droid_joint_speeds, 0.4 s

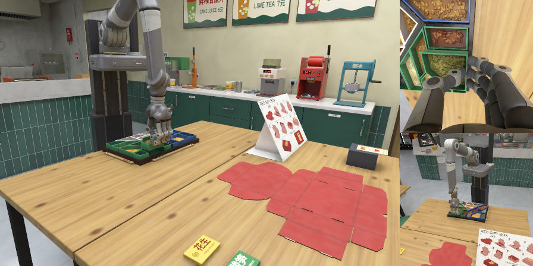R joints -4 56 3 118 -22 10 5, 471 46 86, -4 -1 -100, 95 31 -4, 0, tips 0 -11 175, 30 9 178, 0 10 178, -30 10 178. Torso joints 977. Base. Camera 1491 -424 448, -79 55 -28, 56 83 2

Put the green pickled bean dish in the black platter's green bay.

[0.01, 0.06, 0.01, -0.04, -0.01, -0.01, -0.01, 1.00, 0.000, -0.002, 0.002, 0.000, 0.003, 0.002, 0.000, 0.000, 0.000, 0.000, 0.000, 0.000, 0.000, 0.000, 0.000, 0.000]
